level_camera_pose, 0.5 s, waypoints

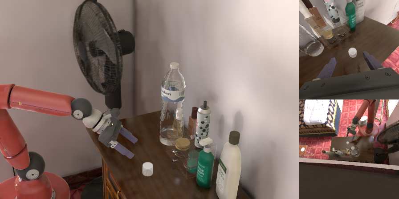R -47 854 1135, 77 63 -10, -10 -3 -99, 83. Camera 1619, 1 50 86, 100 -2 0
R488713534577563490490497401083

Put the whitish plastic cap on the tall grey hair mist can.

R493718527580557485482500402083
